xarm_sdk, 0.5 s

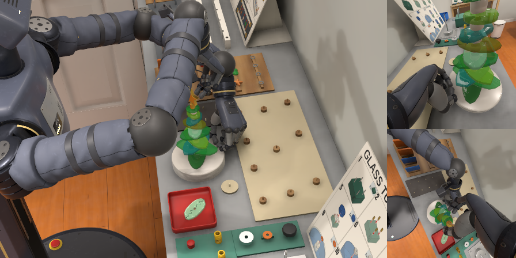R 458 22 1048, -40 -29 -87, 71 51 -49, 41, tips 15 17 125, 24 72 125, 6 73 125, -10 41 66, -21 39 60. L 507 24 843, -37 -20 -91, -47 88 -1, 0, tips 19 -38 104, 19 -55 105, 7 -43 72, -9 -40 64, -21 -39 58. Camera 459 -1106 2012, -1 72 -69, 99 -7 -8
right.set_servo_cartesian([458.3, 22.3, 1048.4, -150.6, 0.1, 125.8])
right.set_gripper_position(362)
right.move_thumb(14.7, 16.6, 124.9)
right.move_index(23.7, 72.5, 125.2)
right.move_middle(6.2, 72.6, 125.4)
right.move_ring(-9.7, 40.6, 66.3)
right.move_little(-21.0, 38.7, 59.8)
left.set_servo_cartesian([507.4, 24.2, 843.3, -179.6, -24.6, -152.2])
left.set_gripper_position(0)
left.move_thumb(18.9, -38.1, 103.6)
left.move_index(19.2, -54.6, 105.0)
left.move_middle(6.6, -43.4, 72.3)
left.move_ring(-9.5, -40.4, 64.3)
left.move_little(-21.3, -39.1, 58.0)

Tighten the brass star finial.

right.set_servo_cartesian([458.5, 9.6, 1050.4, -155.9, 0.1, 125.8])
right.set_gripper_position(315)
right.move_thumb(15.6, 21.5, 124.1)
right.move_middle(6.2, 73.2, 125.3)
right.move_ring(-9.8, 40.6, 66.3)
right.move_little(-20.8, 38.7, 59.8)
left.set_servo_cartesian([506.2, 25.4, 834.3, -180.2, -24.9, -152.1])
left.set_gripper_position(1)
left.move_thumb(17.2, -35.5, 105.8)
left.move_index(18.4, -57.6, 107.1)
left.move_middle(6.4, -43.6, 71.6)
left.move_ring(-9.5, -40.4, 64.4)
left.move_little(-21.0, -39.3, 57.4)
